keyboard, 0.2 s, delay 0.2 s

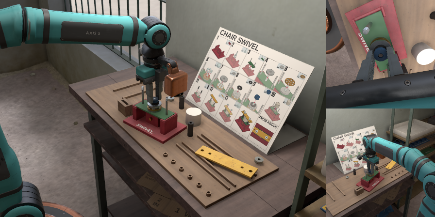R -26 635 1119, 0 100 1, 76 -1 64, 25. Camera 757, 0 52 86, 100 0 0

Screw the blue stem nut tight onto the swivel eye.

> z11
